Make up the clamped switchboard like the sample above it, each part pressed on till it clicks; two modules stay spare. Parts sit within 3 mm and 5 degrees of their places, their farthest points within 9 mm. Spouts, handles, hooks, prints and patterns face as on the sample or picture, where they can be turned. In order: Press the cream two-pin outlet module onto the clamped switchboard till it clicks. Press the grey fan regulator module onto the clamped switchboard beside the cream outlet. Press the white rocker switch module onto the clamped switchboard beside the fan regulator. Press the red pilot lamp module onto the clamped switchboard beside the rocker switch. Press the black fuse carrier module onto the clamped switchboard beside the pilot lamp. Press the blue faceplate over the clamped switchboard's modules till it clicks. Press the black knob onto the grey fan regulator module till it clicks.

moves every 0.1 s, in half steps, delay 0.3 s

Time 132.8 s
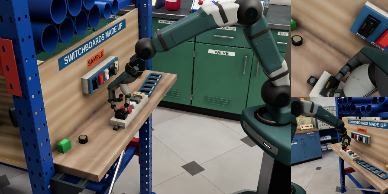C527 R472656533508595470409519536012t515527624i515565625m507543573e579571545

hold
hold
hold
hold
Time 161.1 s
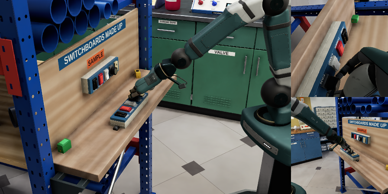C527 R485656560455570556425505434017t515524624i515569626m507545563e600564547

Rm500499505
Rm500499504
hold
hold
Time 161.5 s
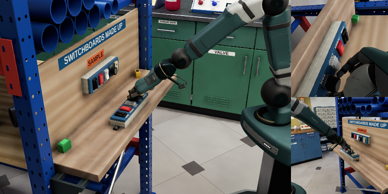C527 R485656560455570556425505434024t515520624i515574626m507544570e600564547

R503488503505498507500
R509472505510496519500m499500501
R521468512510496522500
R532484521507502514500
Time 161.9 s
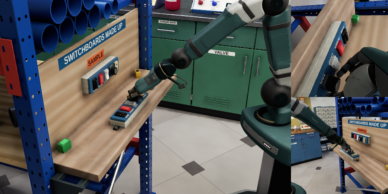C527 R485656560455570556425505434024t515519624i515575626m507543573e600564547

R529498522503504505500i500499500
R515504513
R505510507
R499518504
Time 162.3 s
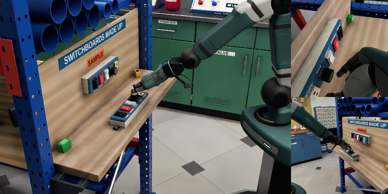C527 R490651563447560559426500433024t515519624i515575626m506543574e607563547

R499524504502500501500
R498526506503500503500
R498528506i502500500
Ri502499500
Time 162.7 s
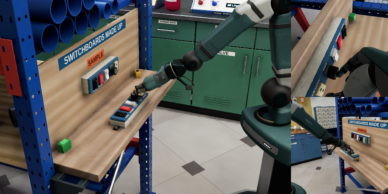C527 R491653564447559560425500434024t515519624i514574626m506543574e607563547

Ri502499500
hold
Ri503498500
R502510504t500492500i503507500
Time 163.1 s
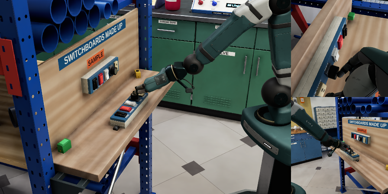C527 R490654565444557561425497434024t515519624i514575625m506543574e605563548

R503488500502498491500i504509501
R504468495i504509501
R505458497
R524466494i498500500
R553478484500498500500i498498500
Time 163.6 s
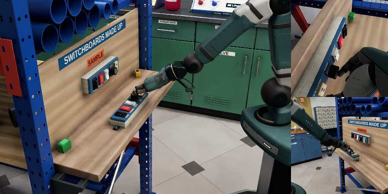C527 R491653565445558560425499434032t515514624i515579625m506543574e607563547

R565488479500496500500
R555496484
R532502490
R514500496500498500500
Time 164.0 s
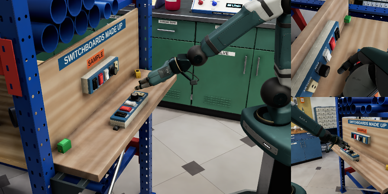C527 R496646562445558560426500432036t515512624i516583626m506543574e617562546

hold
R500500500
hold
hold
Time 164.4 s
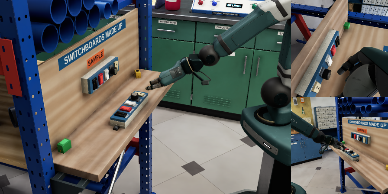C527 R504645560444558559427500431036t515511624i516582626m506543574e626563546

hold
hold
hold
hold
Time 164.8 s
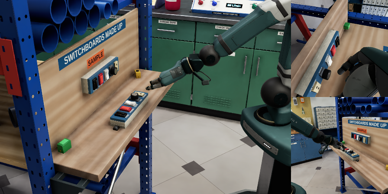C527 R504645560444558559428500431036t515511624i516582626m506543574e626563546

hold
hold
hold
hold
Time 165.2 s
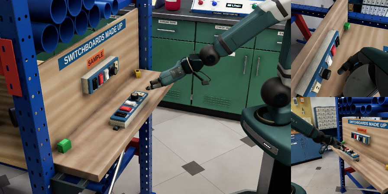C527 R504645560444558559428500431036t515511624i516582626m506543574e626563546

done
